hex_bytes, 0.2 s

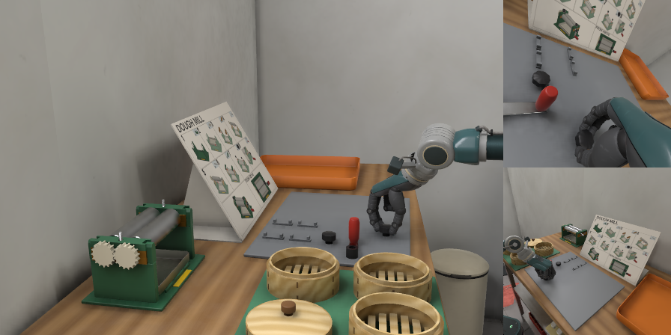R 283 399 1045, 0 100 0, -58 -1 82, 20, tips 15 30 124, 24 64 125, 6 66 125, -10 40 63, -21 39 57. Base. Camera 429, -1 24 97, 100 3 0

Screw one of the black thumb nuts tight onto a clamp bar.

80F8096A9800800800F1C8008008008027E88088047EA8068007FF7F28038077EB800800800
